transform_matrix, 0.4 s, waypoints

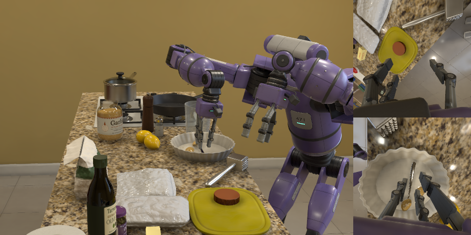R 451 -230 62, 8 -7 -99, 72 -69 10, 28. L 594 81 188, 33 -8 -94, -94 -5 -33, 96. Camera 1869 730 660, -76 -59 -28, -62 79 2
right matrix: 0.690 0.720 0.075 0.451 0.723 -0.687 -0.071 -0.230 0.001 0.103 -0.995 0.062; gripper: 0.028
left matrix: 0.018 -0.942 0.335 0.594 -0.996 -0.046 -0.078 0.081 0.089 -0.332 -0.939 0.188; gripper: 0.096

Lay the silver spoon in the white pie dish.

right matrix: 0.682 0.695 0.230 0.495 0.724 -0.686 -0.074 -0.211 0.106 0.216 -0.970 0.132; gripper: 0.070
